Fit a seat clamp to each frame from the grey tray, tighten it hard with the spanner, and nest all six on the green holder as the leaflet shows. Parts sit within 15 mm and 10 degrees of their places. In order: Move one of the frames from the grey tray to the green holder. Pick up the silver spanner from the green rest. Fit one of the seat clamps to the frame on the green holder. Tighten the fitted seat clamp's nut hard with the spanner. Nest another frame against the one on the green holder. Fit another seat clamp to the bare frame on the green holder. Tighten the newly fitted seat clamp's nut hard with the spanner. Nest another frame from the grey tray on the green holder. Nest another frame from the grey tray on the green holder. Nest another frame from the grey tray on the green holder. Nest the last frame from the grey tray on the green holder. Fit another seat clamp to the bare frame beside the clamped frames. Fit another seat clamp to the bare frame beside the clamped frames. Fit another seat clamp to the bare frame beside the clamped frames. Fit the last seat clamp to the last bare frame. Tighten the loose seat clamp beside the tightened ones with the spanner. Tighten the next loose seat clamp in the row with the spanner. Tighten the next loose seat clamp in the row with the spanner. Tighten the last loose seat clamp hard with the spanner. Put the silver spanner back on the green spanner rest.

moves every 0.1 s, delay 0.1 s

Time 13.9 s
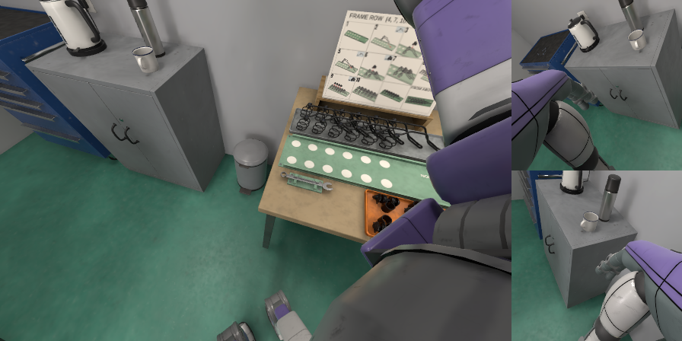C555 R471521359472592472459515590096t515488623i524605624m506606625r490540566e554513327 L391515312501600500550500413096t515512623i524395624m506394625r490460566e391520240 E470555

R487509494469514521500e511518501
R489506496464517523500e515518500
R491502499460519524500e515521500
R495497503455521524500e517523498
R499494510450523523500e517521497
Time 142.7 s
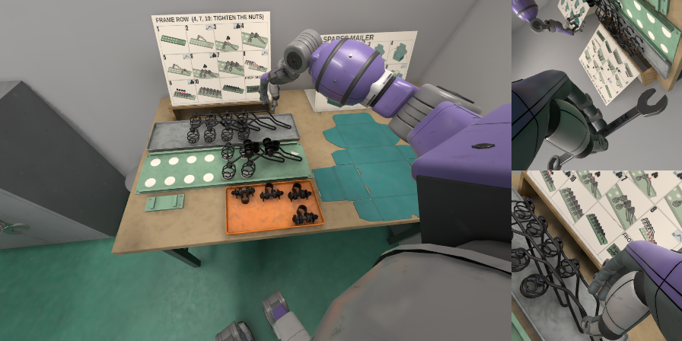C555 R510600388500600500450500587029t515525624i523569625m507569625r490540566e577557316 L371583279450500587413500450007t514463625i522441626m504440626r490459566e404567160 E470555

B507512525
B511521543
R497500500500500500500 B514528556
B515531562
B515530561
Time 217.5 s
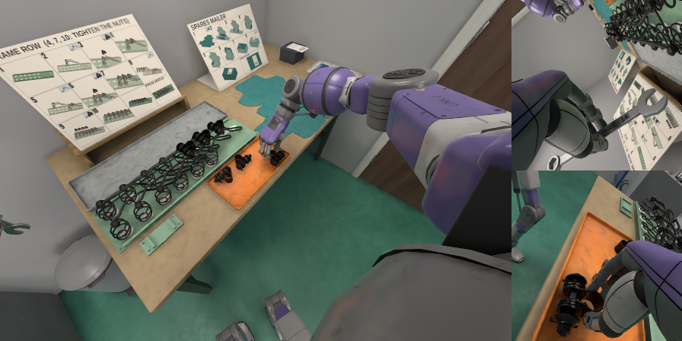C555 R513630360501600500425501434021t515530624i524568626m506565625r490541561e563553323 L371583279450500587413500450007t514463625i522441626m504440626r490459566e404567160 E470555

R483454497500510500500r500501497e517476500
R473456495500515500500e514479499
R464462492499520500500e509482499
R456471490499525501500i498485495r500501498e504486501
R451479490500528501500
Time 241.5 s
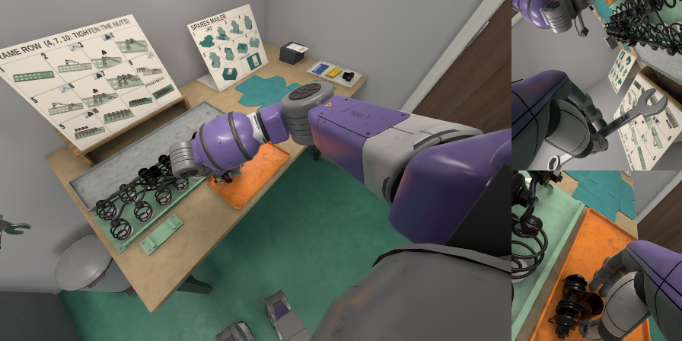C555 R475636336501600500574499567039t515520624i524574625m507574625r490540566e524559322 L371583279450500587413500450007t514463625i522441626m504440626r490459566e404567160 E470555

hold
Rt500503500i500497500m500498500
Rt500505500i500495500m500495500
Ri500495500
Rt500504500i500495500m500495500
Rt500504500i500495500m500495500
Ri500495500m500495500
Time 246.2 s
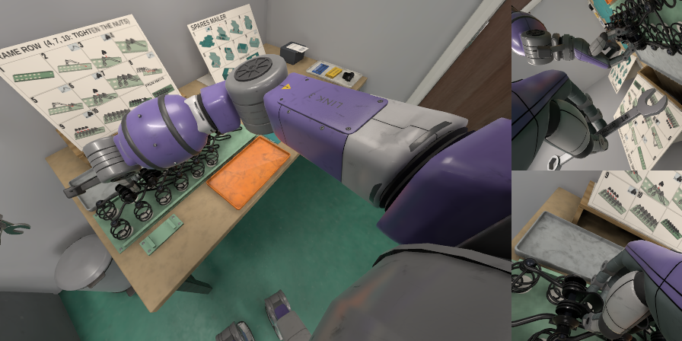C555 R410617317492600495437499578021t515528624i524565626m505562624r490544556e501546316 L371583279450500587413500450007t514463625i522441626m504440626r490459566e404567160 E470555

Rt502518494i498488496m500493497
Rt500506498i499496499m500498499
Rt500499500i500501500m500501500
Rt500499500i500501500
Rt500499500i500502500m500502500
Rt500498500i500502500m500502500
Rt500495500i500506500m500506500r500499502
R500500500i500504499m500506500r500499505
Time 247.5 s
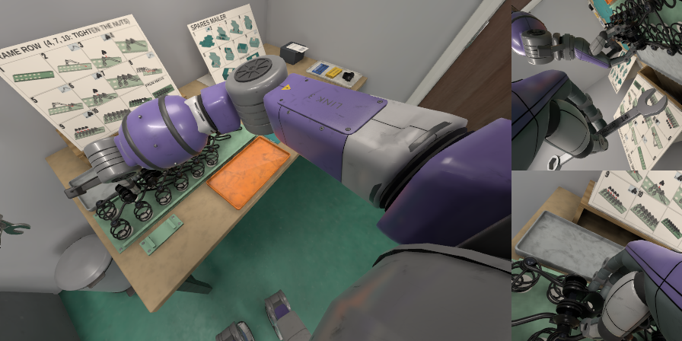C555 R410617317492600495437499578034t515522624i524572625m506571625r490542562e501546316 L371583279450500587413500450007t514463625i522441626m504440626r490459566e404567160 E470555

R498482498500498498500r500499502e497485502
R495477496500495496500e494481500
R491482491500491494500e488485495
R487491488500488492500
R489499489499489492500
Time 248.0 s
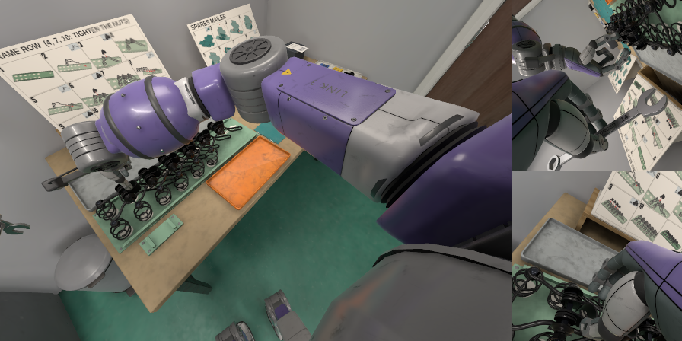C555 R409608315497600495432502573034t515522624i524571626m506571625r490540566e499540316 L371583279450500587413500450007t514463625i522441626m504440626r490459566e404567160 E470555

R492500493499492494500
R497500497500496498500e496504497
hold
R500500500
R500500500500500500500
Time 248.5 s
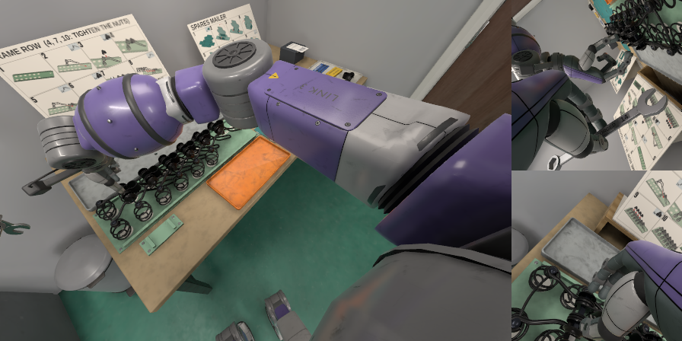C555 R406608312506600494424508564034t515522624i524571626m506571625r490540566e494540312 L371583279450500587413500450007t514463625i522441626m504440626r490459566e404567160 E470555

hold
Rt500502501i500497500m500497500
R500504500t500504499i499496499m500498499
R500508500500500499500t501515497i499491498m500493498r500500498e500510498
R500511500t500503499i500498499m500498499r500499500e500514497
R500512501t500510498i500495499m500495499r500500498e501514497
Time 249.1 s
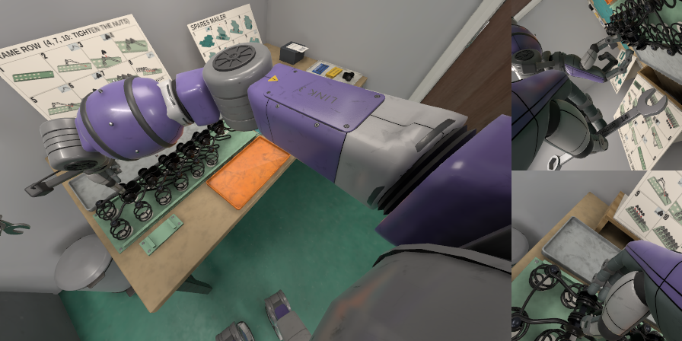C555 R406609312506600494424508564028t515525624i524568625m506569625r490540566e494542312 L371583279450500587413500450007t514463625i522441626m504440626r490459566e404567160 E470555

R500512500t499493502i500504501m500503501r500500501e501513497
R500512500e501513497
R501513499i500506502m500505502e501514497
R501516499t500491502i500505501m500505502e501514497
R501516499t500489502i501506501m501506503
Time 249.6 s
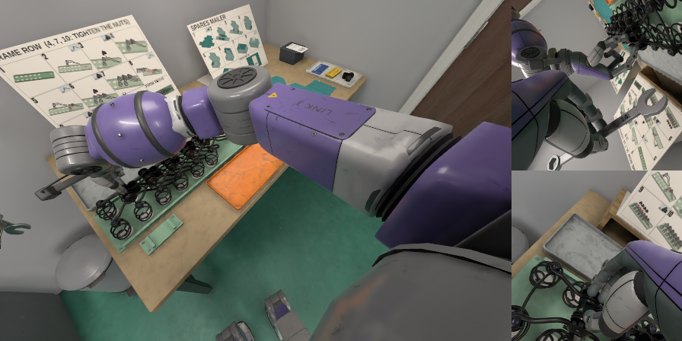C555 R405613312506600495424508564017t515532623i523565625m506564623r490540566e494548311 L371583280450500587413500450007t514463625i522441626m504440626r490459566e404567161 E470555

R502515499t500488503i501507501m501507503
R502512499t500487503i501508502m501508504
R502507499t500485503m501509504e502509499
R501499499t500484503i501509502m501509504e503509500
R501491499t500494501m501510504
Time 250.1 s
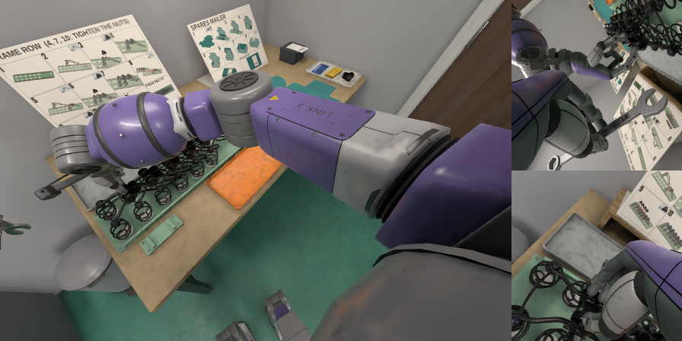C555 R405613312506600495424508564025t515525624i523566625m506565624r490540566e495549311 L371583279450500587413500450007t514463625i522441626m504440626r490459566e404567161 E470555

R500487499t500497501i501508501m501507503
R500487500t500505499i500499499m500500499
R500493500t500506499i499496499m499495498
Ri499495499m499495498
hold
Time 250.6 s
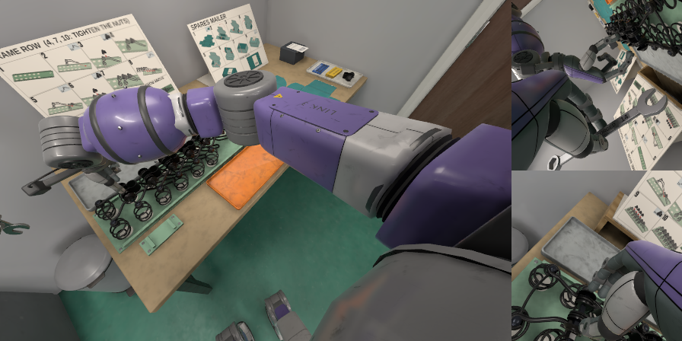C555 R406608312507600494424509564034t515523625i524572626m507572626r490540566e496549311 L371583279450500587413500450007t514463625i522441626m504440626r490459566e404567160 E470555

Ri500498500m500498499
hold
Le505508501
Le510516503
Le513521504
Le514522506
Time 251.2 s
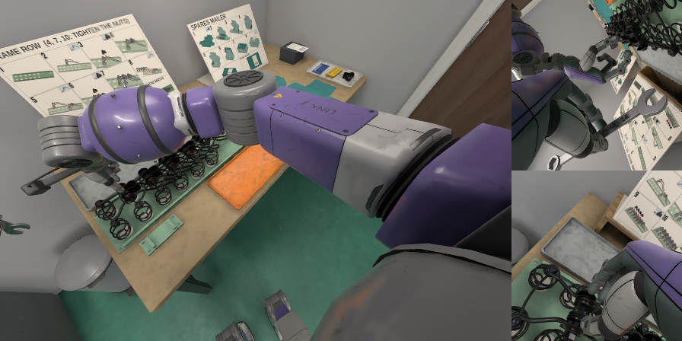C555 R406608312507600494424509564028t515525625i524568626m506568625r490540566e496549311 L371583279450500587413500450007t514463625i522441626m504440626r490459566e406570161 E470555

Le515523507
Le515523509
R502497502 L504501503
R506491504 L510500508501499499500
R516488512500502500500 L520501516503497499500e508510505
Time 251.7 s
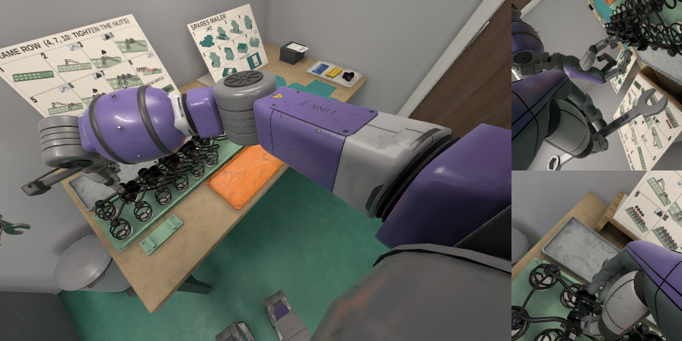C555 R406608312507600494424509564028t515525625i524568626m506568625r490540566e496548312 L372583280450500587413500450007t514463625i522441626m504440626r490459566e413581164 E470555

R528489520500503500500 L531503524504496498500e511514508
R538491528500504501500 L540503530504495498500e509515511
R543493531501504501500 L544503533505494498500e506514514
R546495533501504500500 L546503535505494498500e503514518
R544495532500504500500 L545503534505494498500e500512523
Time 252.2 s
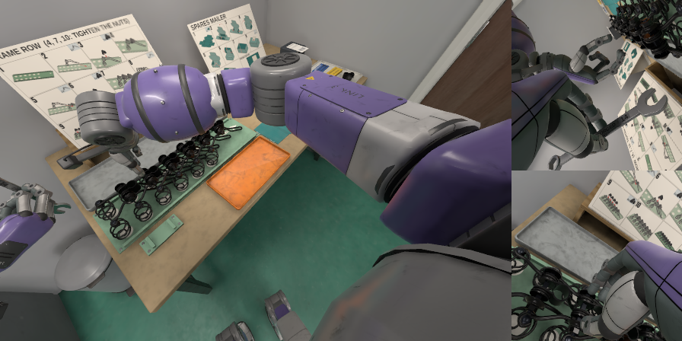C555 R419603321506600495427508568028t515525625i524568626m506568625r490540566e511546321 L385584291445497583417505445007t514463625i522441626m504440626r490459566e417587169 E470555

R546497533500504500500 L546504535505495497500e498512528
R546498533501504500500 L547504536506495497500e500514534
R545499533501504500500 L545505535505494498500e509518537
R546499534500505500500 L546504535505494498500e521524541
R545498532500504501500 L544504534504495497500e534526540
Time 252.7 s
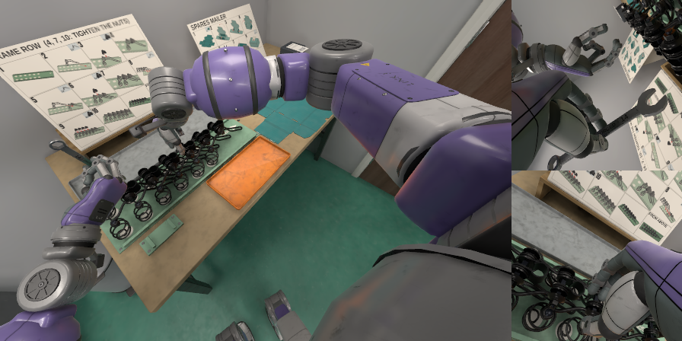C555 R445601340504600497432505573028t515525625i524568626m506568625r490540566e535544328 L411586311434491575425516436007t514463625i522441626m504440626r490459566e418595185 E470555

R546499532501504501500 L545506535504495497500e545526540
R545499533501504501500 L543506534505495498500e547520539
R545500533501505500500 L541509533504496498500e543513537
R544500532501504500500 L536514530503497498500e526505534
R545499533501504500500 L532517528503497498500e513500533
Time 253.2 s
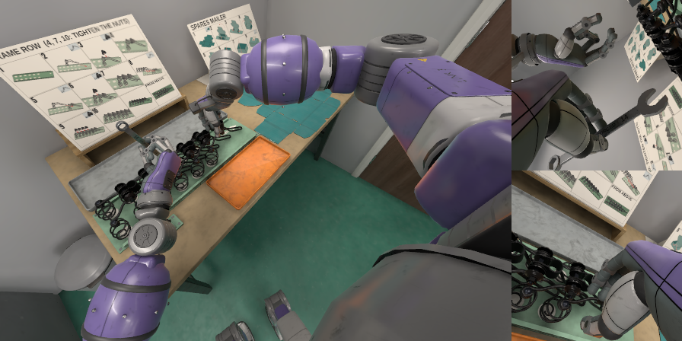C555 R468600357502600497438503579028t515525625i524568626m506568625r490540566e557542327 L433589328427488567432524431007t514463625i522441626m504440626r490459566e440606205 E470555

R546500533500504501500 L522517520
R545500533500505501500 L512514512501499500500
R546500533501505501500 L505509505500500500500
R545500532501504500500
R543500531501504500500e519495492 L500501500
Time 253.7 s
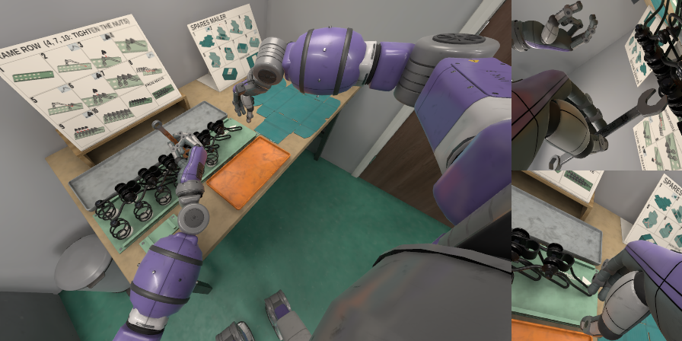C555 R492600375501600498445502583028t515525625i524568626m506568625r490540566e573540323 L444596338425487564435527429007t514463625i522441626m504440626r490459566e444606217 E470555

R539500528501504500500e514495494
R529500521501503501500e510497495
R520500514
R509500507500501500500
R503500502
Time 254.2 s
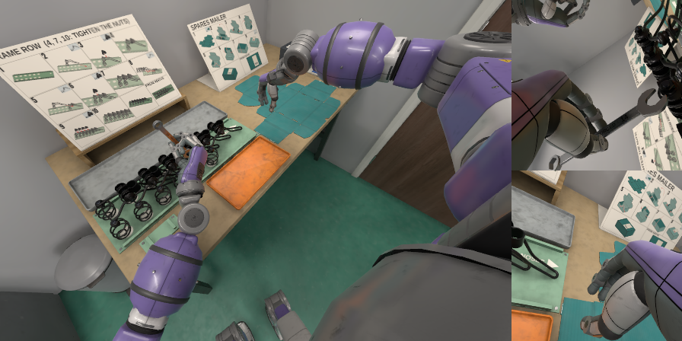C555 R510600387500600499449500586028t515525625i524568626m506568625r490540566e579539319 L444596338425487565434527430007t514463625i522441626m504440626r490459566e444606217 E470555

hold
R500500500
L500500500
L501504503499500500500
L503509506498499500500
L504510506
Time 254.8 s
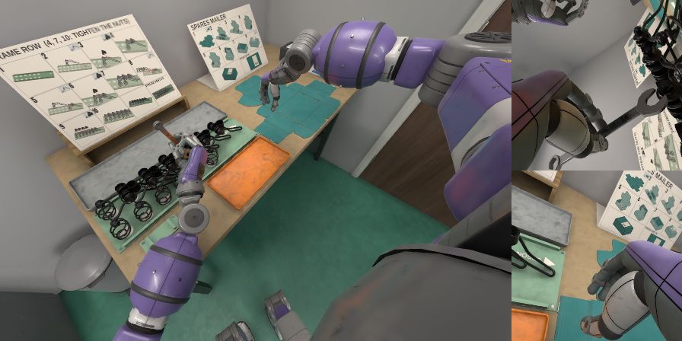C555 R510600388500600499450501586028t515525625i524568626m506568625r490540566e579539319 L444597338425487565434527429007t514463625i522441626m504440626r490459566e444606217 E470555

L504508505499500500500
L505504507493500505500e503500506
L507499510486499511500e503499509
L511497514480500516500e494495516
L513498516477500518500e481488526
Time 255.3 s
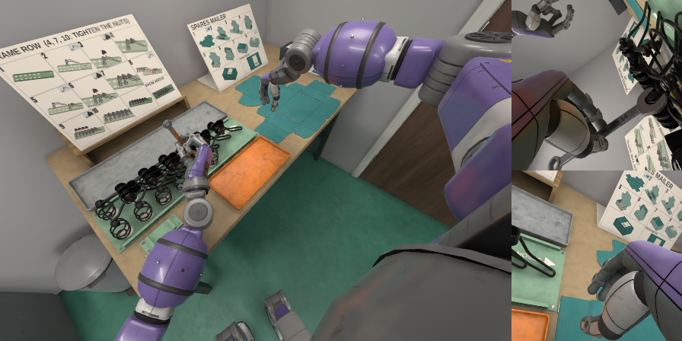C555 R510600388500600499450501586028t515525625i524568626m506568625r490540566e580539319 L446600342425489565434514426007t514463625i522441626m504440626r490459566e446606221 E470555

L513500517475500520500e478484533
L515505519470500524500e484479542
L518511521465501526500
L516514519465501526500
L513516515470501523500e509476541
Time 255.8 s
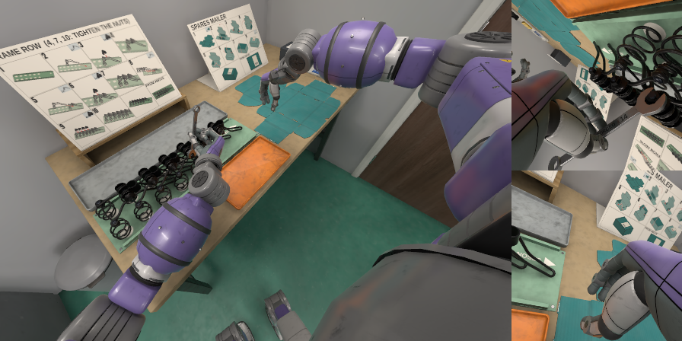C555 R510600388500600500450500586028t515525625i524568626m506568625r490540566e580539320 L453601350428492569439461431007t513463625i522441626m504440626r490459566e439597239 E470555

L508509509482500514500e504482528
L503499504494500504500e499489514
L503492503500500499500e498494507
L503487504503500497500
L500485499508500492500
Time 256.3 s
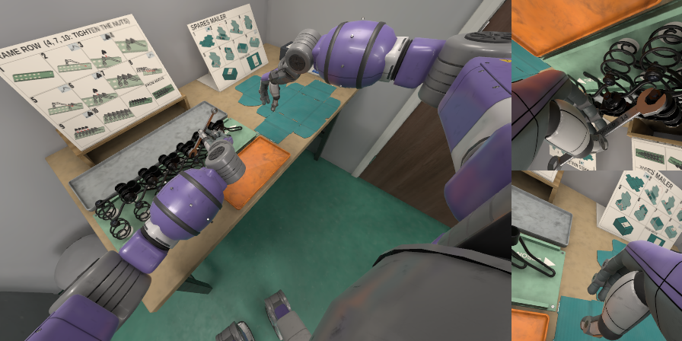C555 R510600388500600499450501586028t515525625i524568626m506568625r490540566e580539319 L458605356430497571454425452007t513463625i522441626m504440626r490459566e440589252 E470555

L494482492517500486500
L484483480528500478500
L477483472537500471500
L476489470536500472500
L480496473532500476500
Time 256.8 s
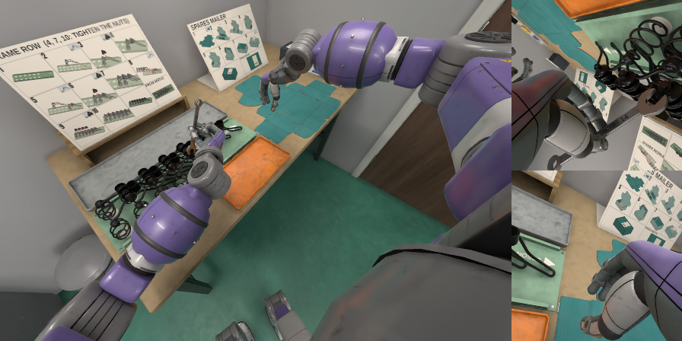C555 R510600388500600499450501586028t515525625i524568626m506568625r490540566e580539319 L453596350428493569437465431007t513463625i522441626m504440626r490459566e435596238 E470555

L483501477528500479500e513517460
L487506482523500483500e508510473
L490508488517500488500e503504485
L497510496510500494500e501501496
L502509502504500498500e501500503
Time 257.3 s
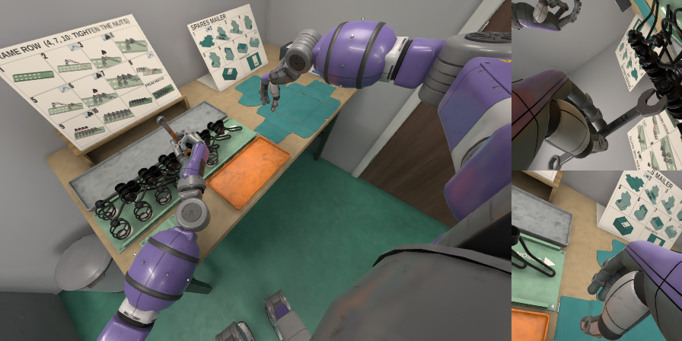C555 R510600388500600499450501586028t515525625i524568626m506568625r490540566e580539320 L444597339424489565435522427007t513463625i522441626m504440626r490459566e438604220 E470555

L504509504
L503507505498500501500
L504504507492500507500
L507500511485500512500
L511497514479500516500e500495516
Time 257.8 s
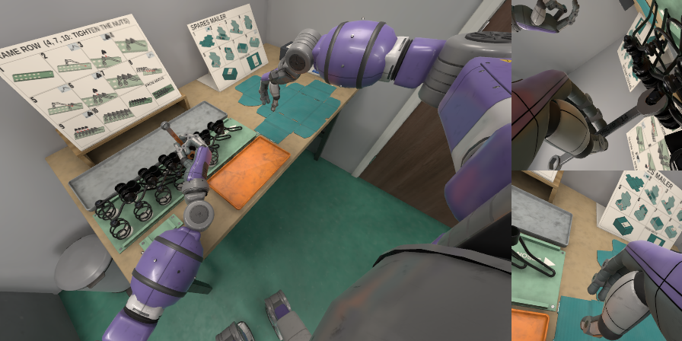C555 R510600388500600499450501586028t515525625i524568626m506568625r490540566e580539319 L446600341425488565434520427007t513463625i522441626m504440626r490459566e440604222 E470555

L514498516475500520500e488488527
L515502519472500523500e486482537
L518507521467500526500e493478546
L518512521465500527500
L515515518467501525500
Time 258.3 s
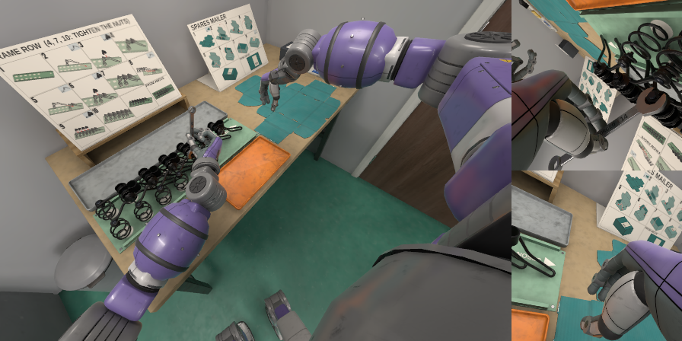C555 R510600388500600499450501586028t515525625i524568626m506568625r490540566e580539320 L453601350428492569439462431007t514463625i522441626m504440626r490459566e437598237 E470555

L510512513474500519500
L506505507
L503496503
L503490503501501499500e497495505
L502486502505501496500e491493504
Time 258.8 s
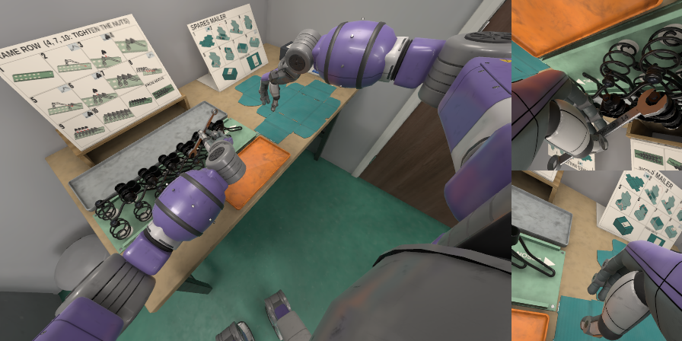C555 R510600388500600499450501586028t515525625i524568626m506568625r490540566e579539319 L458605356429497571454425452007t513463625i522441626m504440626r490459566e442590251 E470555

L497485496512500490500e484500493
L490483488521500483500
L481483477531500475500
L477484471537500471500
L477492470536500472500
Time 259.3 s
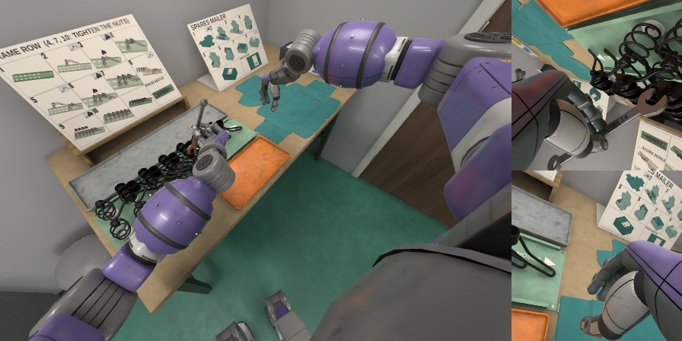C555 R510600388500600499450501586028t515525625i524568626m506568625r490540566e579539319 L454597352429494570440455434007t513463625i522441626m504440626r490459566e434593242 E470555

L480499474531500477500e508521454
L483504478526500480500e509515465
L488506484521500485500e506508478
L494509491514500491500e503503491
L500510499e502500500
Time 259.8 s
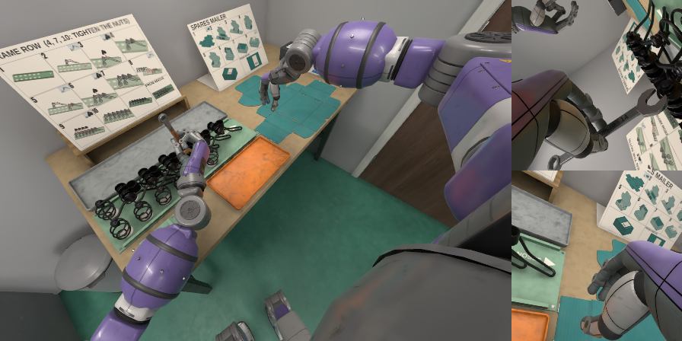C555 R510600388500600499450501586028t515525625i524568626m506568625r490540566e579539319 L444596339425490565435519427007t513463625i522441626m504440626r490459566e436603221 E470555

L502510504502500499500
L503509505
L503505506496500503500
L507501509488500509500
L510498513481500515500e503498511
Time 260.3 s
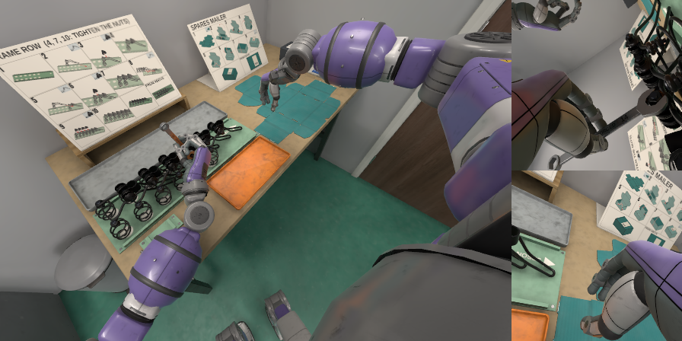C555 R510600388500600499450501586028t515525625i524568626m506568625r490540566e579539319 L445600340424488564435523428007t513463625i522441626m504440626r490459566e437603222 E470555

L514498516475500520500e492491524
L515500519471500523500e487484535
L517505521467500526500e492479543
L518510522464500528500e501475549
L516514519466500526500e510476545
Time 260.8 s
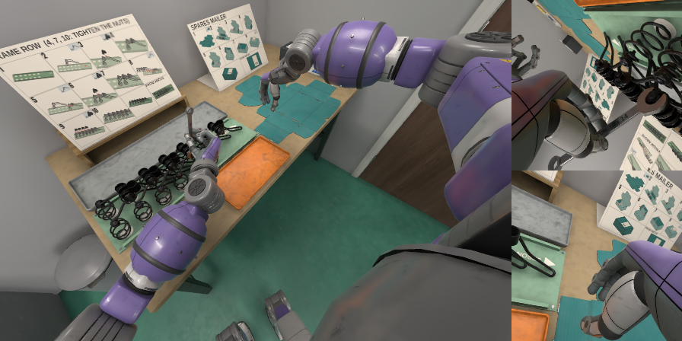C555 R510600388500600499450501586028t515525625i524568626m506568625r490540566e580539319 L451600348427491568436474428007t514463625i522441626m504440626r490459566e436598236 E470555

L513514515471500522500e514479537
L508507509483500512500
L503498504
L502491503500500499500
L503488503503501497500e495493505
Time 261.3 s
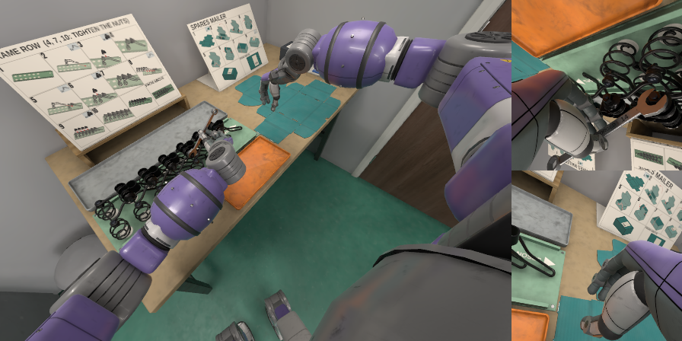C555 R510600388500600499450501586028t515525625i524568626m506568625r490540566e580539319 L458605356429497571455425452007t513463625i522441626m504440626r490459566e440589252 E470555

L500485498510501492500e485496497
L493483491518500486500e480506483
L483484479528500477500
L477483472537500470500
L476490470537500471500
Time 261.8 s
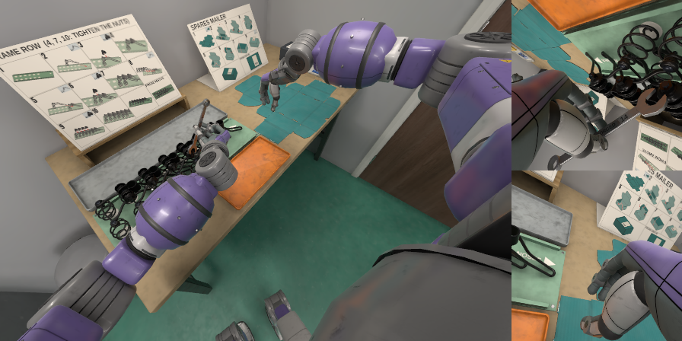C555 R510600388500600499450501586028t515525625i524568626m506568625r490540566e579539319 L455597353429494570441451436007t513463625i522441626m504440626r490459566e433591245 E470555

L477497471534500474500e505525448
L481503476529500478500e507517460
L487506483523500484500e508510475
L493506489515500490500e508506486
L497504495507500496500e505503494
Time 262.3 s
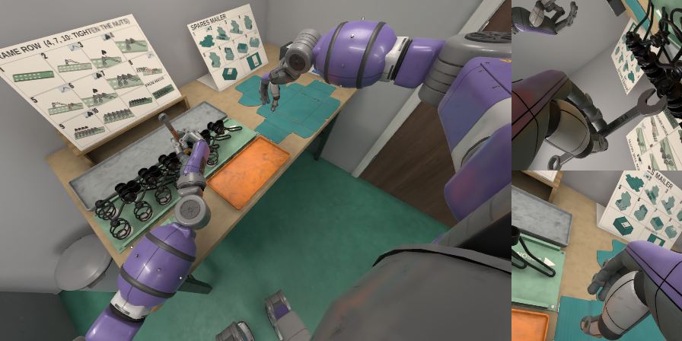C555 R510600388500600499450501586028t515525625i524568626m506568625r490540566e580539320 L445595340425490565434515426007t513463625i522441626m504440626r490459566e434602222 E470555

L499501499502500499500
L500500500
hold
hold
L501499500500499501500
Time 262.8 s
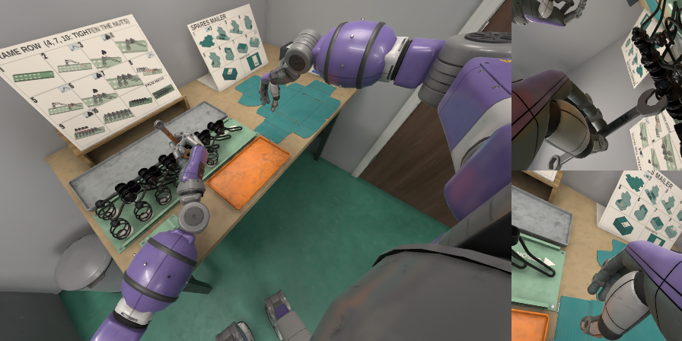C555 R510600388500600499450501586028t515525625i524568626m506568625r490540566e579539319 L444597338424489564435526428007t513463625i522441626m504440626r490459566e435603220 E470555

L502501501
L503506503500500501500
L503509504
L503510504
L504507505496500502500
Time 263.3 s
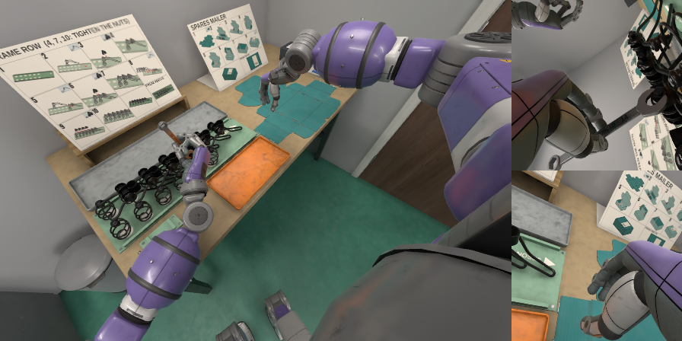C555 R510600388500600499450501586028t515525625i524568626m506568625r490540566e579539319 L445599339424487564435525428007t513463625i522441626m504440626r490459566e436603222 E470555

L506502508490500508500
L509498512483500514500e503498510
L513497516477500518500e489489524
L515500519472500522500e480480537
L517505521467500526500e486476545
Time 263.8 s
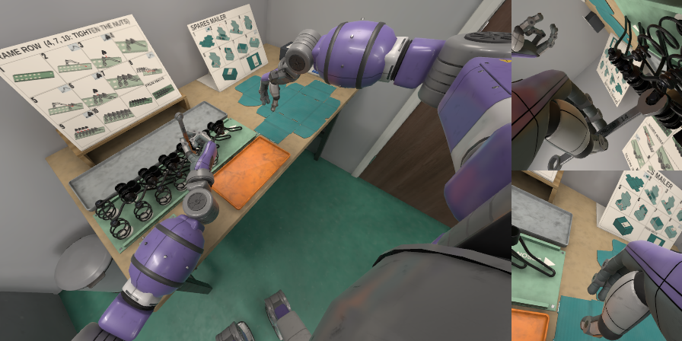C555 R510600388500600499450501586028t515525625i524568626m506568625r490540566e579539320 L450600345426489567434491426007t513463625i522441626m504440626r490459566e436601227 E470555

L518510521464500528500e500474549
L516513519466500526500
L513514515471500522500
L508509509482500513500
L504500504
